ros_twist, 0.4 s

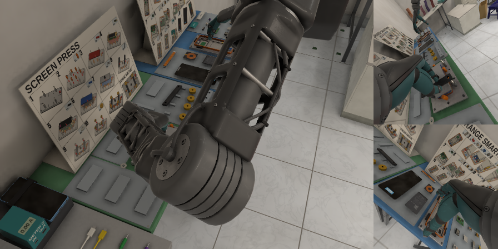R 158 -339 91, 0 0 -100, 100 0 0, 96, tips 15 -12 123, 21 106 124, 4 106 125, -13 107 122. L 273 207 76, 3 -3 -100, 13 99 -2, 6, tips 16 -31 124, 16 -59 125, 6 -45 62, -10 -43 56. Base. Camera 83 781 801, 13 -67 -73, -98 -21 2

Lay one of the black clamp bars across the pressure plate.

right_twist: {linear: {x: 0.000, y: 0.000, z: 0.000}, angular: {x: 0.00, y: 0.00, z: 0.00}}
right_gripper: {position: 0.096}
right_thumb: {thumb_x: 0.000, thumb_y: 0.000, thumb_z: 0.000}
right_index: {index_x: 0.000, index_y: 0.000, index_z: 0.000}
right_middle: {middle_x: 0.000, middle_y: 0.000, middle_z: 0.000}
right_ring: {ring_x: 0.000, ring_y: 0.000, ring_z: 0.000}
left_twist: {linear: {x: 0.001, y: 0.003, z: -0.008}, angular: {x: 0.00, y: -0.05, z: -0.07}}
left_gripper: {position: 0.000}
left_thumb: {thumb_x: 0.000, thumb_y: 0.000, thumb_z: 0.000}
left_index: {index_x: 0.000, index_y: 0.000, index_z: 0.000}
left_middle: {middle_x: 0.000, middle_y: 0.000, middle_z: 0.000}
left_ring: {ring_x: 0.000, ring_y: 0.000, ring_z: 0.000}
cmd_vel: {linear: {x: 0.000, y: 0.000}, angular: {z: 0.000}}
